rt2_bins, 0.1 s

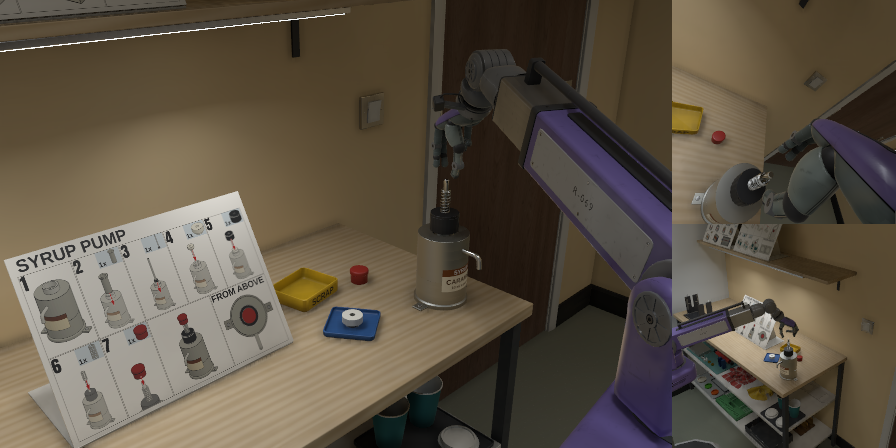R 614 -356 290, 0 0 -100, 84 -53 0, 52, tips 15 14 122, 24 82 123, 6 80 123, -8 32 78, -19 32 70. Base. Camera -47 709 697, 61 -69 -39, -75 -66 -1

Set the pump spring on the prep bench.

0 128 128 118 128 128 128 142 128 128 128 128 125 128 128 127 128 128 128 128 128 128 128 128 128 128
